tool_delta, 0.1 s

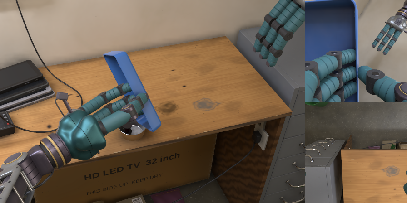R 441 649 1024, 0 100 0, -95 0 -33, 202, tips 0 -119 232, 37 116 235, 0 116 235, -37 116 235. L -24 742 872, 77 -14 63, 47 -55 -69, 0, tips 0 16 231, 37 -10 234, 0 -9 234, -37 -8 234. Camera 957, 2 65 76, 100 -3 0

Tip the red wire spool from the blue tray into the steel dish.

R500500500500500500500 L500500500500500500500t500482492i500512495m500509496r500508496
